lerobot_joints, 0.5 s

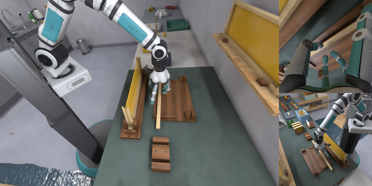R joints 51 38 99 0 44 1, 410 -430 933, 0 0 -100, 62 -79 0, 33, tips 0 -24 147, 111 -36 131, 14 20 146, -15 20 146, -112 -37 129. Torso joints 728. Base. Camera 4 -782 1445, 42 58 -69, 72 -68 -13
{"j1.pos": 50.9, "j2.pos": 37.6, "j3.pos": 98.7, "j4.pos": -0.3, "j5.pos": 43.9, "j6.pos": 1.2, "grip.pos": 21, "thumb_x.pos": 0.0, "thumb_y.pos": -24.3, "thumb_z.pos": 146.7, "index_x.pos": 111.3, "index_y.pos": -36.3, "index_z.pos": 130.6, "middle_x.pos": 14.1, "middle_y.pos": 19.5, "middle_z.pos": 146.4, "ring_x.pos": -14.7, "ring_y.pos": 19.6, "ring_z.pos": 146.3, "little_x.pos": -112.4, "little_y.pos": -36.7, "little_z.pos": 129.3, "t1.pos": 727.5, "forward.pos": 0.0, "left.pos": 0.0, "turn_left.pos": 0.0}

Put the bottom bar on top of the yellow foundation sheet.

{"j1.pos": 50.8, "j2.pos": 38.3, "j3.pos": 98.8, "j4.pos": -0.3, "j5.pos": 42.9, "j6.pos": 1.2, "grip.pos": 20, "thumb_x.pos": 0.0, "thumb_y.pos": -24.5, "thumb_z.pos": 146.7, "index_x.pos": 113.3, "index_y.pos": -36.8, "index_z.pos": 128.6, "middle_x.pos": 14.0, "middle_y.pos": 19.7, "middle_z.pos": 146.4, "ring_x.pos": -14.9, "ring_y.pos": 19.6, "ring_z.pos": 146.3, "little_x.pos": -112.3, "little_y.pos": -36.8, "little_z.pos": 129.4, "t1.pos": 727.5, "forward.pos": -0.1, "left.pos": -0.2, "turn_left.pos": 0.0}
